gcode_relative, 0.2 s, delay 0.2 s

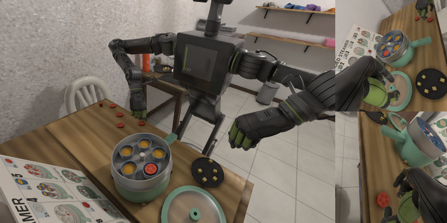R 332 -148 871, 0 0 -100, 58 82 0, 29, tips 16 16 107, 16 77 108, 6 44 74, -10 40 66, -21 39 60. L 407 311 1068, 1 0 -100, -50 86 -1, 9, tips 15 -29 124, 15 -64 125, 6 -43 75, -10 -40 66, -21 -39 59. Base. Camera 772 302 1378, -67 -45 -59, -60 80 8

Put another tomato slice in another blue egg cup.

T1 G91 G1 X-0.2 Y-0.1 Z-2.0 A0.0 B0.0 C0.0 S29.1
T2 G91 G1 X-0.4 Y-0.2 Z0.2 A0.0 B0.0 C0.0 S9.0
